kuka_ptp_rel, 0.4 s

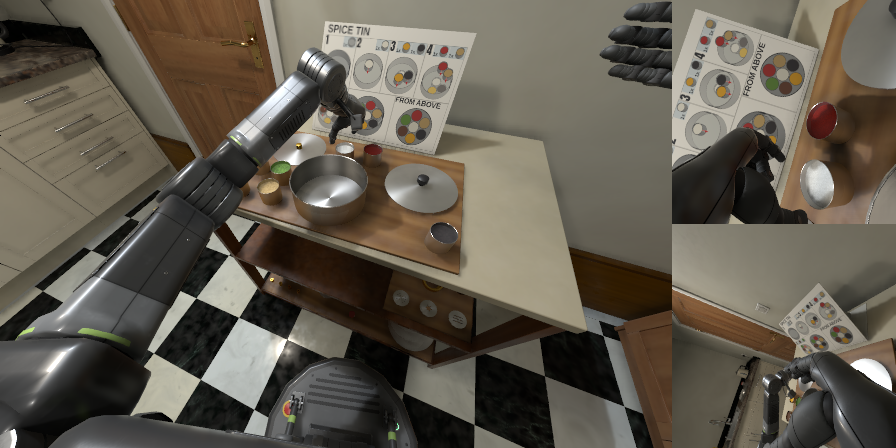R joints 54 59 6 103 -61 70 -97, 444 -278 380, -8 99 11, 96 10 -27, 96, tips 15 -12 123, 21 106 124, 4 106 125, -13 107 122, -28 104 102. L joints 86 10 -54 58 46 -71 -14, 722 65 79, 27 27 -93, -71 71 0, 42, tips 15 -8 125, 15 -86 126, 6 -44 74, -10 -40 66, -22 -39 60. Torso joints 203. Camera 141 8 429, 60 9 -79, 12 -99 -2

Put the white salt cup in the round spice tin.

R: PTP_REL {A1 0.00, A2 -0.04, A3 -0.03, A4 -0.12, A5 0.00, A6 0.04, A7 -0.09}
L: PTP_REL {A1 -1.82, A2 1.96, A3 -0.02, A4 7.21, A5 -0.42, A6 -2.81, A7 2.81}
L: GRIP(42.2)
